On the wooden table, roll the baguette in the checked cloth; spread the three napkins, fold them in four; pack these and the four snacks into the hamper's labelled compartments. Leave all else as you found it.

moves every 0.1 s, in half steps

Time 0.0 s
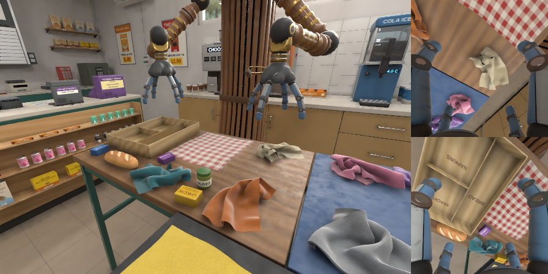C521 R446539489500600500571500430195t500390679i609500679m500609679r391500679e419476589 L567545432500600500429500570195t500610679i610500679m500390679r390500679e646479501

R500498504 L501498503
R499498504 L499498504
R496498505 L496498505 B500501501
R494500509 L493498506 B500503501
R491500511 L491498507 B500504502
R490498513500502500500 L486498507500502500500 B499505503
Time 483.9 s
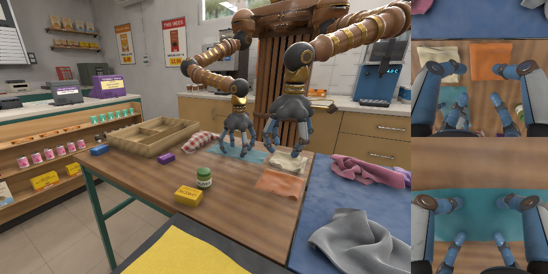C521 R536595452500600499525499403099t500440679i559500679m499559679r440500679e477503536 L568568395500600500520500402080t500549679i549500679m500450679r451500679e664464418

R501502509500478500500e500490494
R503502510500476500500
R503502508502478501500
R503502508502478501500m502501500
R503504508500476500500
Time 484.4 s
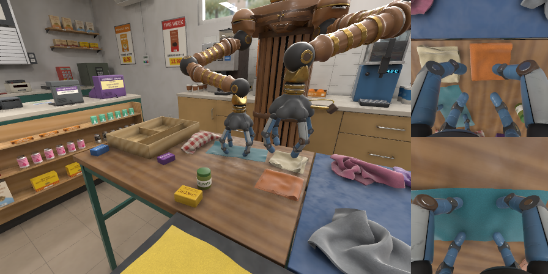C521 R537595453500600499545499411099t500441679i559500679m499560679r440500679e476501536 L568568395500600500519500402080t500549679i549500679m500450679r451500679e664464418

R503502510500476500500
R503502510502478501500
R503502508502478501500
R503502508500478500500m502500500e500490494
R503502510500478500500
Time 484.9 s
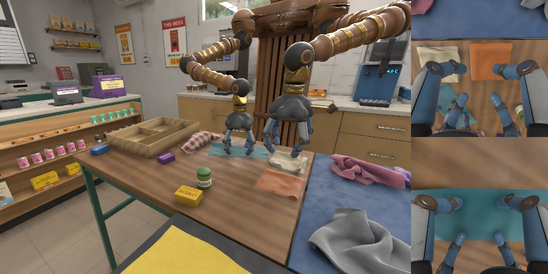C521 R537595455500600499562499422099t500441679i559500679m500560679r441500679e475499535 L568568395500600500519500402080t500549679i549500679m500450679r451500679e664464418

R503502510502476501500i501500500
R505502509502476501500
R505502509500478500500
R504502510500478500500i501499500
R504502510500478500500
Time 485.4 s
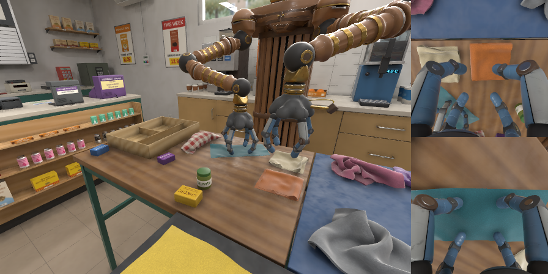C521 R538596457500600500577500437099t500441679i560500679m501559678r441500679e475497535 L568568395500600500519500402080t500549679i549500679m500450679r451500679e664464418

R505502509500476500500m500501501
R503502508500476500500
R503502508500478500500e503492493
R504502510500478500500
R504502510500476500500
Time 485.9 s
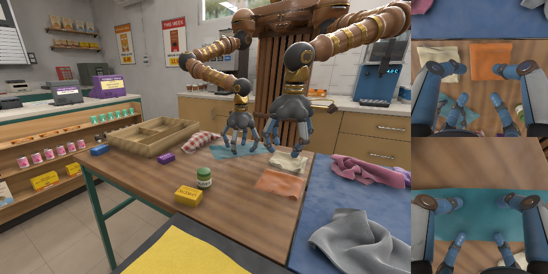C521 R540595458501600499589499454099t500441679i560499679m499560679r441500679e474495535 L568568395500600500519500402080t500549679i549500679m500450679r451500679e664464418

R504502510502476501500
R507502509502478501500i500501500
R507502509499478502500m502501500
R506502511499478502500
R506502511500478500500
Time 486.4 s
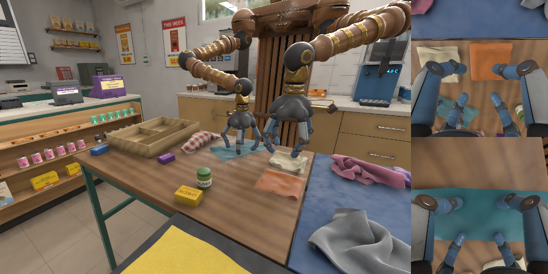C521 R541595460500600499596500474099t500440679i560500679m500559679r441500679e474493534 L568568395500600500519500402080t500549679i549500679m500450679r451500679e664464418

R506502511500476500500m502501501e504492491
R506502513502476501500e504490489
R507502514502478501500i500499500e503494493
R509502514500478500500
R509502514499476502500
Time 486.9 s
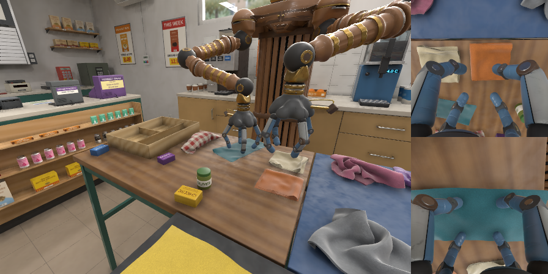C521 R543595462500600500600499495099t500440679i560500679m500559679r441500679e474491533 L568568395500600500519500402080t500549679i549500679m500450679r451500679e664464418

R509502516499478502500m502502500
R510504517500478500500
R510504517502478501500m502503500
R510502517502480501500i500501500m502503501
R509502514500482500500t500501500
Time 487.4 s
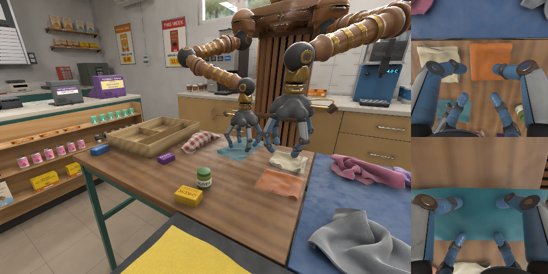C521 R546596466500600500599500514100t500440679i559500678m500559679r441500679e474490533 L568568395500600500519500402080t500549679i549500679m500450679r451500679e664464418

R506502511500486500500
R504502510500492500500
hold
Rm501503501
hold
Rt500501500
Rr499499501
R501498503
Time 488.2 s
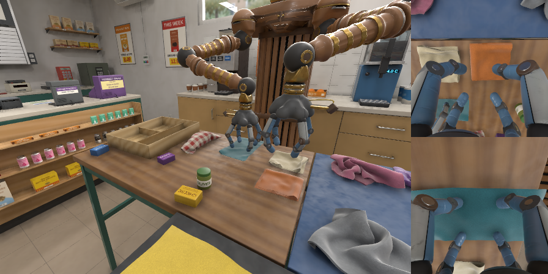C521 R547595467501600500598499519099t500441679i559500678m500559679r441500679e474489533 L568568395500600500519500402080t500549679i549500679m500450679r451500679e664464418

R501494503
R500484504e500484494
R502476505m499500500e498478495
R505474509t500499500m499498499r500501499e499488497
R506474511499500504500
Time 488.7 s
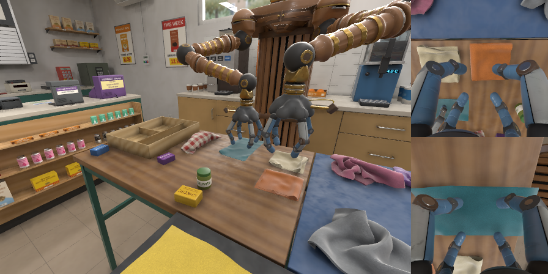C521 R547591468500600500598500519100t500441679i559500678m501561679r440500679e473486533 L568568395500600500519500402080t500549679i549500679m500450679r451500679e664464418

R513476522488500508500
R523482535480500513500
R532486549476500516500
R539488559476498516500
R539492559476500516500
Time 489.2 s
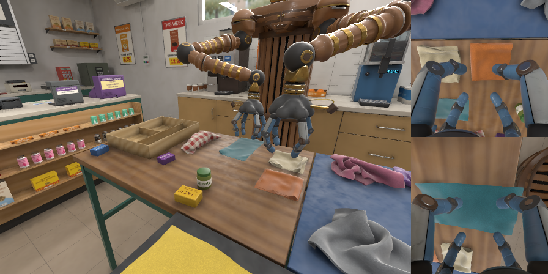C521 R555586479487597480597517518100t500440679i559500678m500560679r440500679e473484532 L568568395500600500520500402080t500549679i549500679m500450679r451500679e664464418

R537498558477500514500
R537510558479500515500
R537520558479500515500
R534528550480500513500e548548467
R525532540480500513500
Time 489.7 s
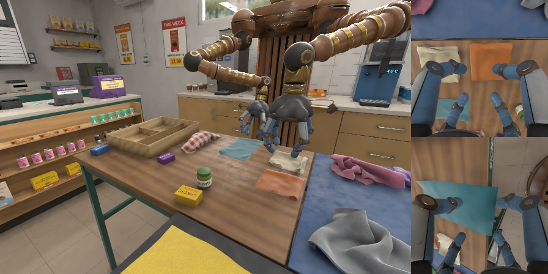C521 R564590492474588461594533513100t500440679i559500678m500560679r440500679e483495525 L568568395500600500519500402080t500549679i549500679m500450679r451500679e664464418

R514534523486500509500
R505534509493500506500
R496534500496500505500
R496530499
R495520496497500501500
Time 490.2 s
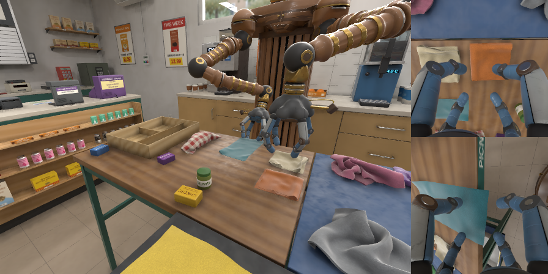C521 R565599493470584455592538510100t500440679i559500678m500560679r440500679e489503522 L568568395500600500519500402080t500549679i549500679m500450679r451500679e664464418

R494508493
R492502488
R487500484
R485500483
R487500484
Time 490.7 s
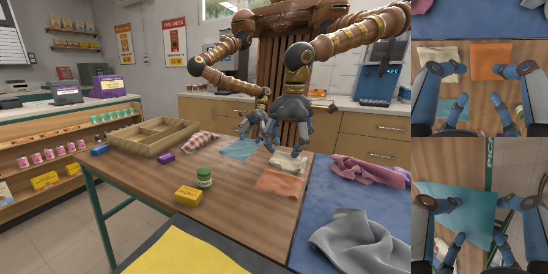C521 R562600489470584455592538510100t500440679i559500678m500560679r440500679e488502523 L568568395500600500520500402080t500549679i549500679m500450679r451500679e664464418

R490498487
R494498493
R496500499
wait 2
R501498503
Rt500503500i498500500m500497500r502500500
